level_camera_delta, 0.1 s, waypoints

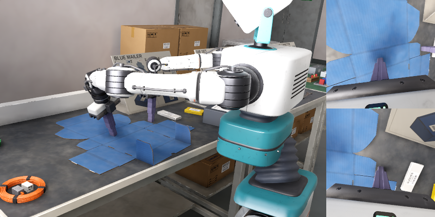R -19 538 1513, 1 100 3, 58 -3 81, 0. L -167 534 1310, 22 92 31, 54 -38 75, 0. Base. Camera 1350, 2 30 95, 100 -7 0

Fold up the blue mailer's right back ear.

R494500492500500500501 L500509500500500500500 B500500500
